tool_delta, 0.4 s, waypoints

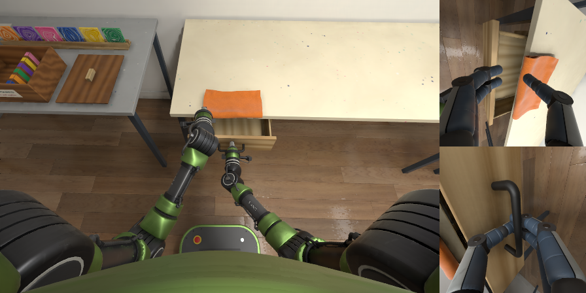R 56 895 439, 2 73 68, -2 69 -73, 0, tips 0 0 140, 12 3 145, -12 4 145. L -60 716 468, -2 87 50, -4 -50 87, 34, tips 0 26 145, 12 -25 146, -12 -25 147. Base. Head 0 63. Camera 1602, 0 89 45, 100 0 0

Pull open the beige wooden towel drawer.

R499590409485500500500t500513492i500482491m500484492 L500500499500500500501i500500500m500500500 B500500500
